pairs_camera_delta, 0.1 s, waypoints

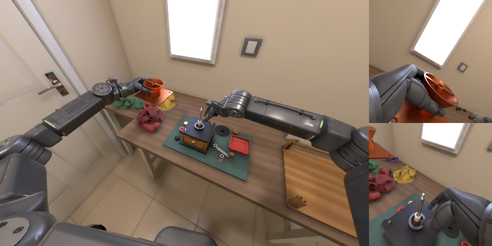R 98 -27 573, -43 59 68, 17 -69 70, 15, tips 13 20 104, 13 60 106, 5 36 62, -9 34 55, -18 33 50. L -145 -169 570, 97 18 15, -6 80 -60, 64, tips 12 1 106, 17 -82 106, 3 -68 106, -10 -73 102, -25 -90 84. Base. Camera 573, 0 -71 -70

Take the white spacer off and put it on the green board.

R: position x=-7 y=-3 z=+3 rotation rx=+0.1 ry=+0.3 rz=+0.0 grip=-1 thumb thumb_x=+0 thumb_y=+1 thumb_z=+0 index index_x=+0 index_y=+1 index_z=+0 middle middle_x=+0 middle_y=+0 middle_z=+0 ring ring_x=+0 ring_y=+0 ring_z=+0 little little_x=+0 little_y=+0 little_z=+0 | L: position x=-1 y=+0 z=+0 rotation rx=+0.0 ry=-0.1 rz=+0.0 grip=-14 thumb thumb_x=+2 thumb_y=-14 thumb_z=+1 index index_x=+0 index_y=+4 index_z=+1 middle middle_x=+0 middle_y=+9 middle_z=-2 ring ring_x=+0 ring_y=+0 ring_z=+0 little little_x=+0 little_y=+2 little_z=+2 | base forward=+0 left=+0 turn_left=+0.0
